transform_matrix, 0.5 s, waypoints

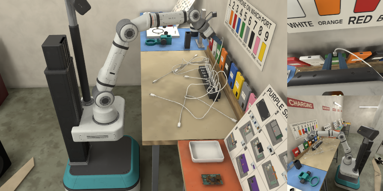R 735 163 173, 75 -2 -66, -1 -100 2, 20. Base. Camera 280 -1175 772, 1 81 -59, 100 -2 -1
matrix: 0.660 -0.008 0.751 0.735 0.010 -1.000 -0.019 0.163 0.751 0.020 -0.660 0.173; gripper: 0.020
base: 0.000 0.000 0.000

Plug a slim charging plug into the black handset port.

matrix: 0.686 -0.025 0.727 0.691 -0.012 -1.000 -0.023 0.161 0.727 0.007 -0.686 0.206
